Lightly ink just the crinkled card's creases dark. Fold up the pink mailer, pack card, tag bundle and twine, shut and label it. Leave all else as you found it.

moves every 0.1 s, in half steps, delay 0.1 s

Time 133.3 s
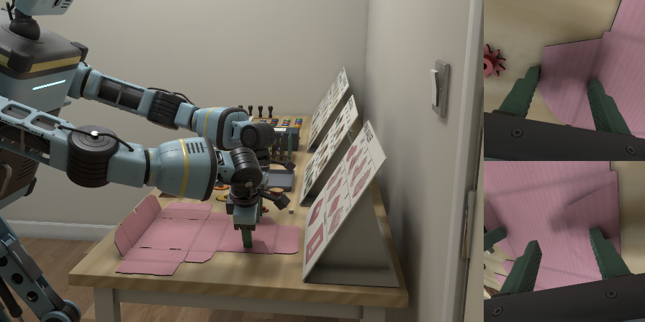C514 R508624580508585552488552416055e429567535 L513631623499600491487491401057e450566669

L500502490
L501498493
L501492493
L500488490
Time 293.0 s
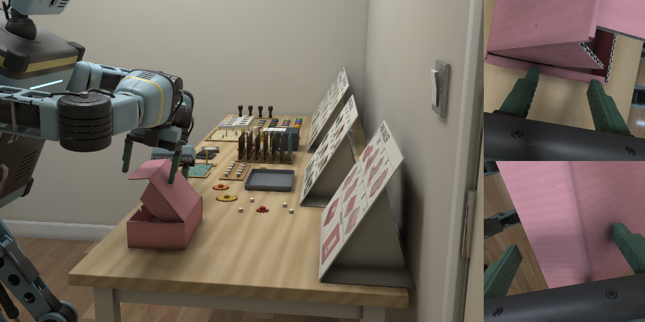C514 R445594596476597503596524487104e429547524 L456616629494588452401501513056e434556726

R494508501
hold
R503504500498500499484
R514518498497498487500
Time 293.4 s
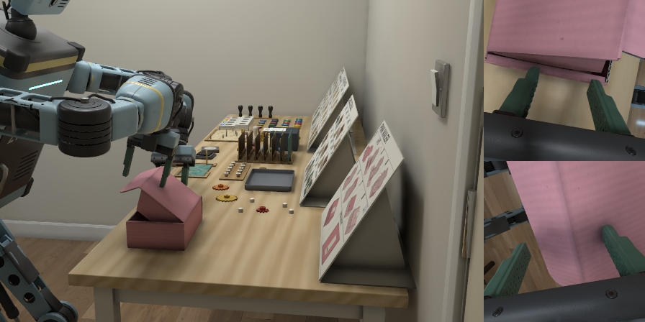C514 R443596596473596504595527487076e429550523 L456616629494588452401501513056e434556726

R522530498497498475491e498496493
R520526498497500472500e498492490
R513512497497500475494
R508506499497500475500
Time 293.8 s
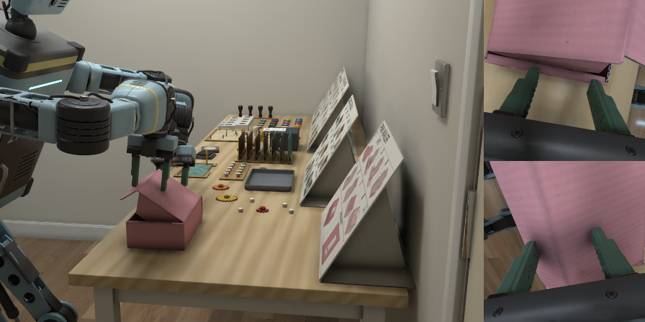C514 R447600596490599501599510487056e429549523 L456616629494588452401501513056e434556726

R506504499497500475491
R506506499497500472500
R506506499497500469492
R506504499495500471500
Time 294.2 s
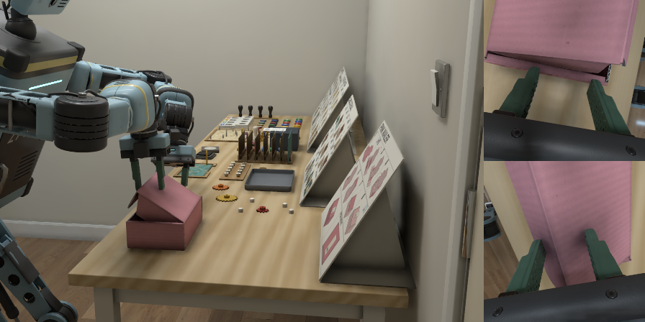C514 R447601596510599499599490487042e428548521 L456616629494588452401501513056e434556726

R503504500497500472492
R503506500497500472500
R502506501497500475500
R502504501498500486500
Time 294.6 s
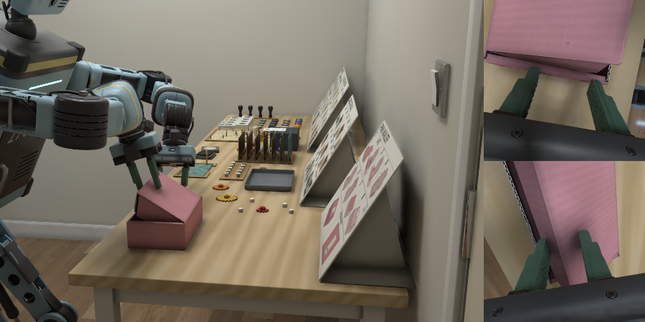C514 R447602596531595496594469488033e428547521 L456616629494588452401501513056e434556726

L497514500
hold
hold
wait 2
R503500500
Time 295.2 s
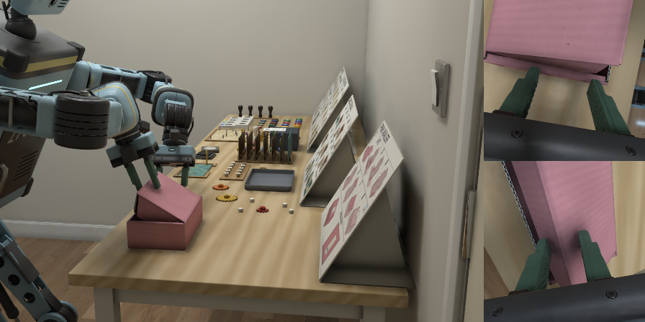C514 R447602596534594496593465488032e429547521 L456616629494588452401501513056e434556726

hold
R503502500
hold
hold
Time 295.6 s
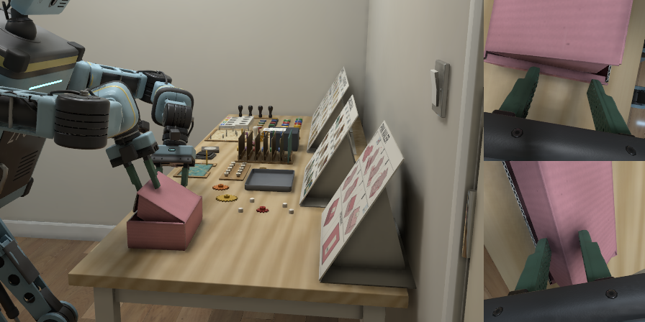C514 R447602596535594496593465488033e429547521 L456616629494588452401501513056e434556726

hold
R503512500499500494500
R502522501499502489500
R499528502497502485500
R496526502498500486507
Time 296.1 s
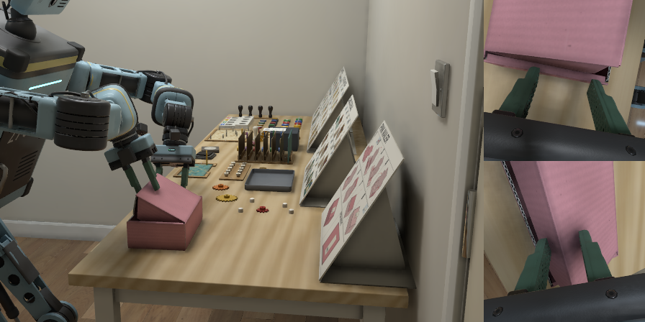C514 R446604596538592495591461488033e429548522 L456616629494588452401501513056e434556726

R495520503500500497500
R493516502501500508510
R489514501502500520500
R486512502503500525507
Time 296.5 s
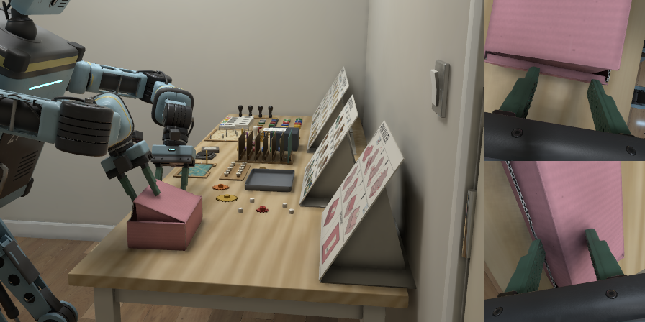C514 R445608596541591495590458488051e429551523 L456616629494588452401501513056e434556726

R484516500503500528500
R486514502503500528500
R489516501503500525500
R493516499504500521500
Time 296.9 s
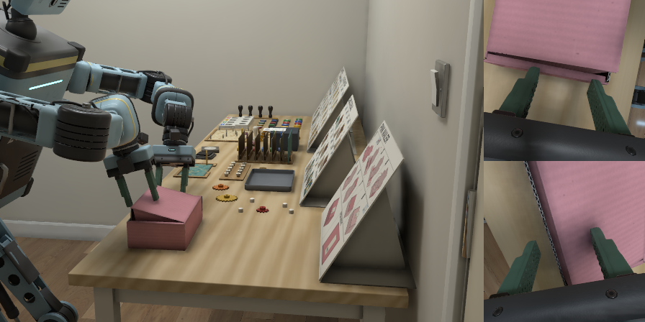C514 R442610596523597497596476487058e428553522 L456616629494588452401501513056e434556726

R496510499503500513500
R500504500502500504503
R500502500500500500500
hold
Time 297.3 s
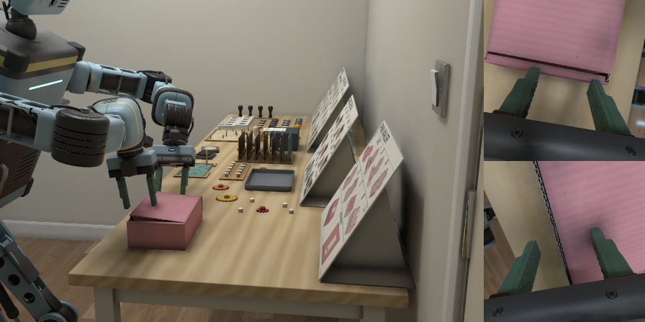C514 R441612597514599499598486487061e427555521 L456616629494588452401501513056e434556726

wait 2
R502502501
R500508500
R501512498499500502500
R501512498
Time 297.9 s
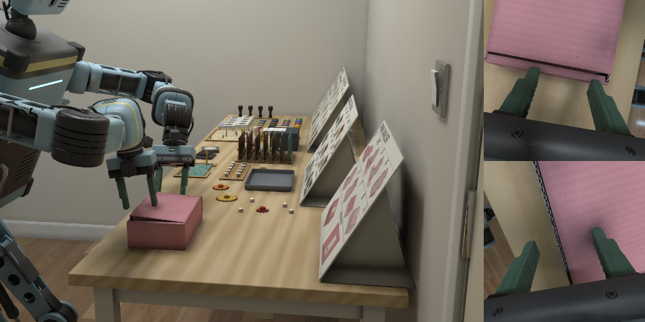C514 R441613597514599498598486487061e427555521 L456616629494588452401501513056e434556726

R500512500
R500512500
R501512498
R501512498
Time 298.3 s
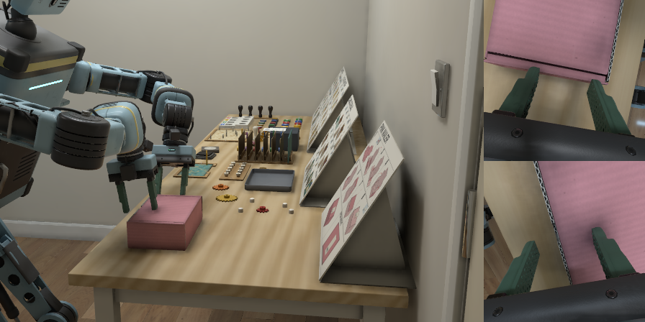C514 R441615597514599498598486487061e427556522 L456616629494588452401501513056e434556726

R500514500
R501500498500500500500
hold
hold
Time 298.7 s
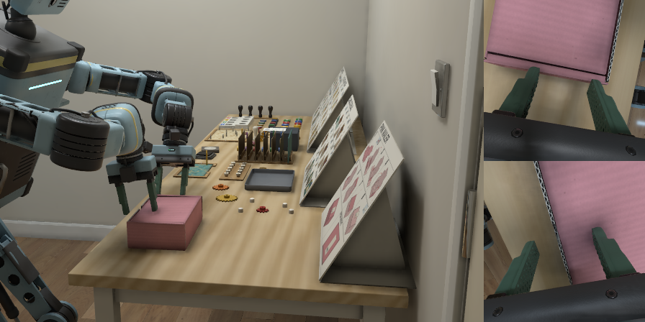C514 R441616596515599498598485487061e427556521 L456616629494588452401501513056e434556726

hold
hold
hold
R500496500 L499510502
R500474497 L497488503
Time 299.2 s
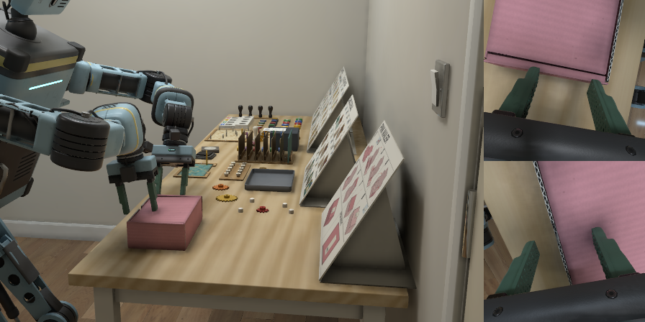C514 R441616596514599498598486487061e427556521 L456616629494588452401501513056e434556726

R499452489500500503500 L500460510507500501500
R491446457501500506500 L511438534520500498500
R483450422501502508500 L524430560533500494474
R479456401501502508500 L536432560535498482500
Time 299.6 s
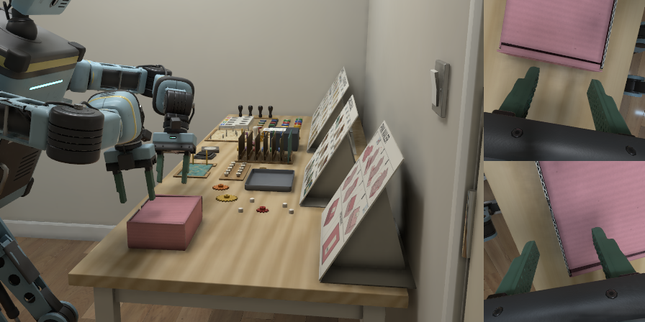C514 R439605587511599498599489487061e424551512 L458604636496593464401501513056e435549727

R480458397500502510500 L548438546529494464500
R479458398501502511500e435468409 L559444529520492447500e498458506
R477458397501500511500 L567448515510492433500
R479458396500500510500 L569446507506494428500
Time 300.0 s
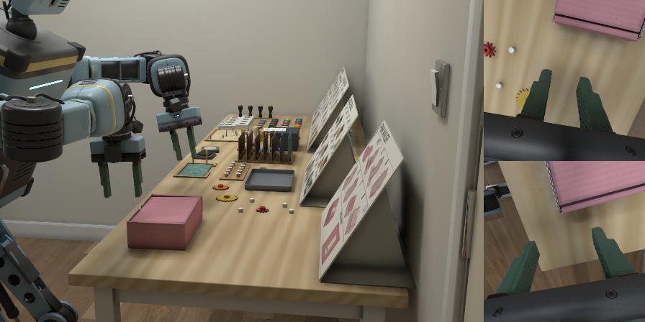C514 R435596568505600500599495486061e414546497 L468593643526594479405529510030e435541728

R480464404500502510500 L569444504506494425500
R488476442 L570440502506492425500
L563444502505492430500
R501500498 L537464502502496456500
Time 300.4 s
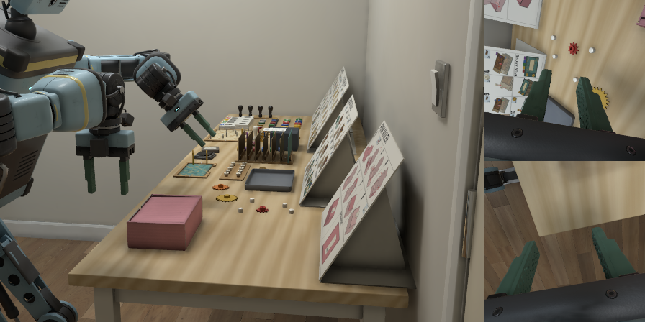C514 R431590552500600500599500485061e399542483 L483580644573567486433574509030e435540728

L513488500
hold
hold
hold
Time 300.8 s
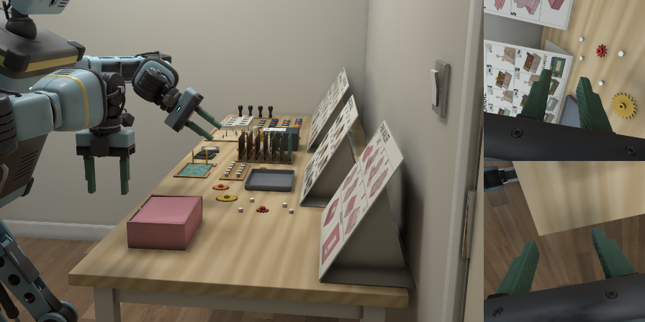C514 R431590552500600500599500485061e399542483 L486577644581558488443582509030e435542727

hold
L500504500
L500504500e501494498
hold
hold
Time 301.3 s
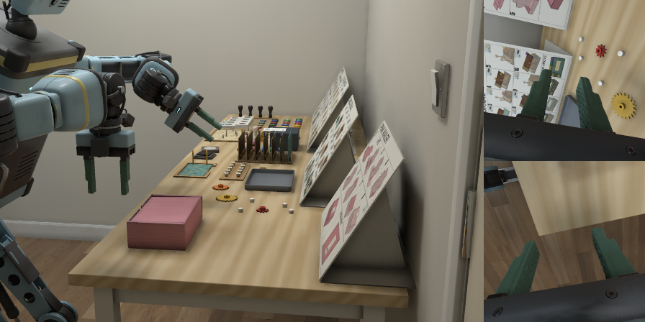C514 R431590552499600500599500485061e399542483 L486578644581558488443582509030e435541727

hold
hold
B500502500
B500505500
B500508500
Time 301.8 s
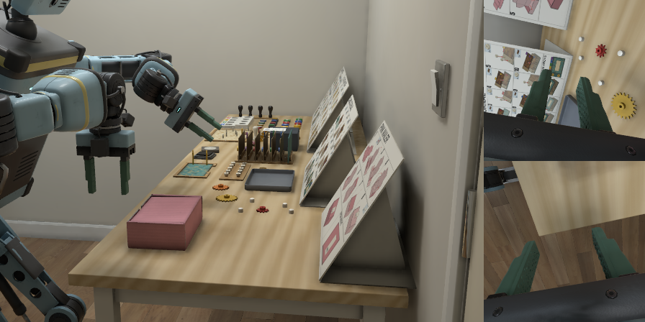C514 R431590552500600500599500485061e399542483 L486578644581558488443582509030e436541727

B499511500
B499513500
B499515500
B499517500
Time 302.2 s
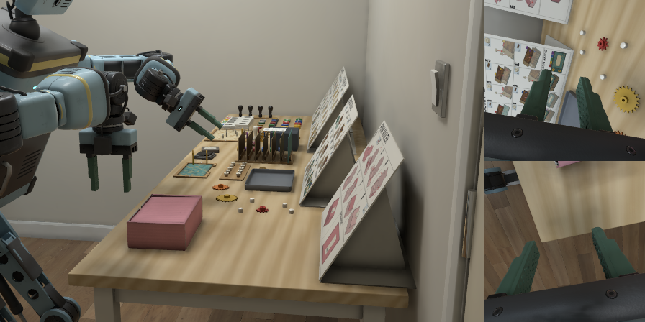C514 R432590557500600500599500485061e399542487 L487578650581558488443582509030e436541732

B499520500
B499523500
B499525500
B498526499
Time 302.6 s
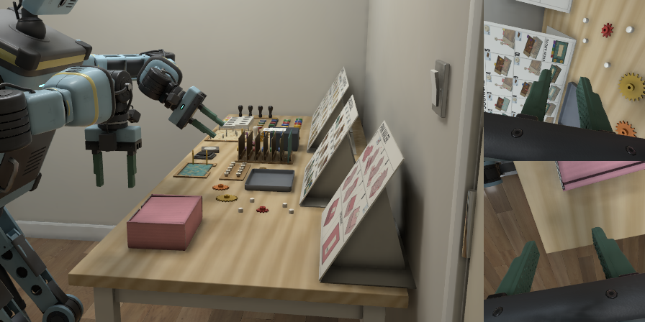C514 R433590568500600500599500485061e401542499 L488578660581558488443582509030e437541743

B498528499
B498530500
B498532500
B498533500
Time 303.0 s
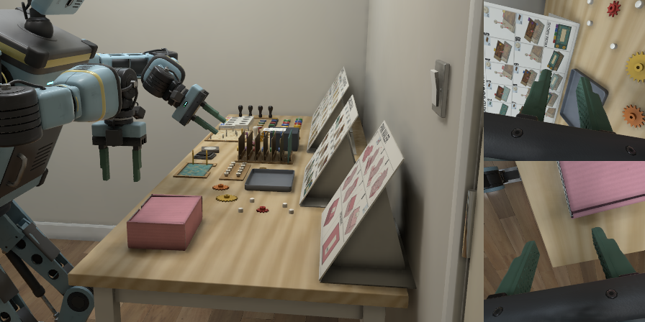C514 R434590579500600500599500485061e401542508 L489578671581558488443582509030e438541752

B499534500
B499536500
B498537500
B497538500
